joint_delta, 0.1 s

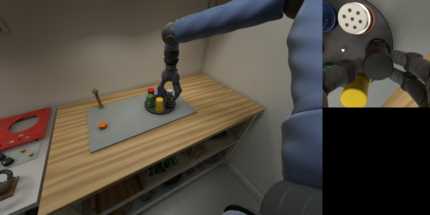R joints 125 39 -128 105 -69 22 -69, 763 -281 971, 0 1 -100, -76 -65 0, 36, tips 0 -29 175, 15 29 177, -15 29 178. Torso joints 608. Base. Camera 138 -31 1433, 73 -23 -64, -30 -95 0

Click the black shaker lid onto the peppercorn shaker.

R493500500500504494501485t500523492i500482494m500482495 B500500500
